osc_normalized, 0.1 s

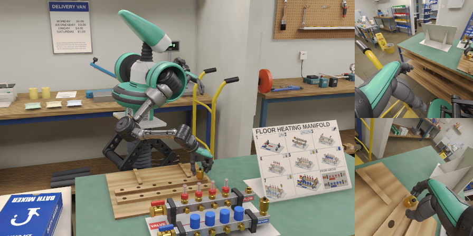R 14 -512 63, 0 0 -100, 100 -1 0, 44, tips 15 16 125, 24 75 125, 6 75 125, -10 40 66, -21 39 60. L 336 22 263, -39 -38 -84, -66 75 -3, 96, tips 15 12 123, 21 -106 124, 4 -106 125, -13 -107 122, -28 -104 102. Base. Camera -765 -1533 724, 51 80 -31, 84 -54 1

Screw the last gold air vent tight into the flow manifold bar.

[0.002, -0.002, -0.006, 0.000, 0.000, 0.000, 0.27, 0.000, 0.013, 0.000, 0.000, -0.009, 0.000, 0.000, -0.009, 0.000, 0.000, 0.000, 0.000, 0.000, 0.000, 0.000, 0.000, 0.000, 0.000, 0.000, 0.000, 0.000, -1.00, 0.000, 0.000, 0.000, 0.000, 0.000, 0.000, 0.000, 0.000, 0.000, 0.000, 0.000, 0.000, 0.000, 0.000, 0.000, 0.000, 0.000, 0.000]
